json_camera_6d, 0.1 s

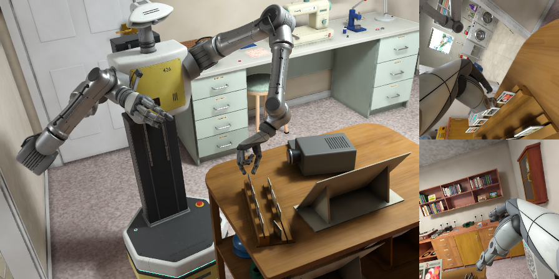R -129 -70 1206, 88 47 -3, -8 9 -99, 104, tips 9 -10 133, 25 112 135, 7 113 135, -11 113 131. L 140 113 1443, 2 100 8, 100 -2 9, 6, tips 16 -34 134, 17 -66 135, 7 -48 80, -11 -44 71. Base. Camera 955, -8 -86 -51
{"right": {"position": [-0.129, -0.070, 1.206], "rotation": [0.465, -0.877, -0.121, -0.083, 0.093, -0.992], "gripper": 0.104, "thumb": [0.009, -0.010, 0.133], "index": [0.025, 0.112, 0.135], "middle": [0.007, 0.113, 0.135], "ring": [-0.011, 0.113, 0.131]}, "left": {"position": [0.140, 0.113, 1.443], "rotation": [-0.087, -0.078, 0.993, 0.996, -0.023, 0.085], "gripper": 0.006, "thumb": [0.016, -0.034, 0.134], "index": [0.017, -0.066, 0.135], "middle": [0.007, -0.048, 0.080], "ring": [-0.011, -0.044, 0.071]}, "base": [0.000, 0.000, 0.000]}

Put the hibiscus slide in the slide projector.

{"right": {"position": [-0.129, -0.070, 1.206], "rotation": [0.465, -0.877, -0.120, -0.083, 0.092, -0.992], "gripper": 0.104, "thumb": [0.009, -0.010, 0.133], "index": [0.025, 0.112, 0.135], "middle": [0.007, 0.113, 0.135], "ring": [-0.011, 0.113, 0.131]}, "left": {"position": [0.142, 0.118, 1.445], "rotation": [-0.087, -0.078, 0.993, 0.996, -0.023, 0.086], "gripper": 0.007, "thumb": [0.016, -0.034, 0.135], "index": [0.017, -0.066, 0.135], "middle": [0.007, -0.047, 0.080], "ring": [-0.011, -0.044, 0.071]}, "base": [0.000, 0.000, 0.000]}
